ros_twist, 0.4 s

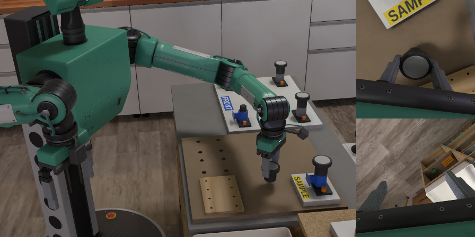R 424 -512 330, 0 0 -100, 0 100 0, 110. L 691 66 80, 0 -1 -100, -12 -99 1, 55. Base. Camera 1037 -1128 942, -42 77 -48, 89 46 -5

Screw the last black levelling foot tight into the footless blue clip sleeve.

right_twist: {linear: {x: 0.000, y: 0.000, z: 0.000}, angular: {x: 0.00, y: 0.00, z: 0.00}}
right_gripper: {position: 0.110}
left_twist: {linear: {x: -0.091, y: 0.145, z: 0.130}, angular: {x: 0.02, y: 0.00, z: 1.15}}
left_gripper: {position: 0.043}
cmd_vel: {linear: {x: 0.000, y: 0.000}, angular: {z: 0.000}}
